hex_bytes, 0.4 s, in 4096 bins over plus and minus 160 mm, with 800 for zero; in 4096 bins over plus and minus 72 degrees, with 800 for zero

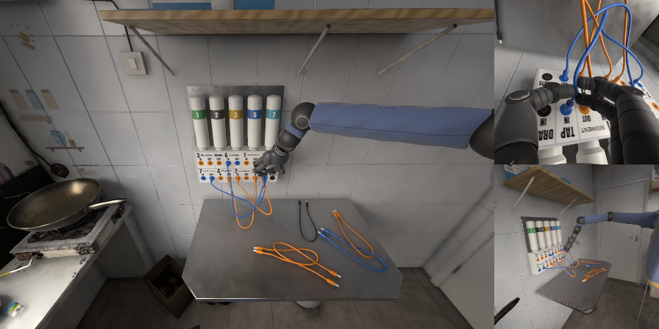R 83 480 727, -27 86 44, -95 -18 -25, 0, tips 0 -14 158, 15 8 161, -15 8 160. Base. Head 7 31. Camera 771, 0 52 86, 100 0 0

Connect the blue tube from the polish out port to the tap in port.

7DF7EF81B800800800FFF800800800800800800800800800800800800800800
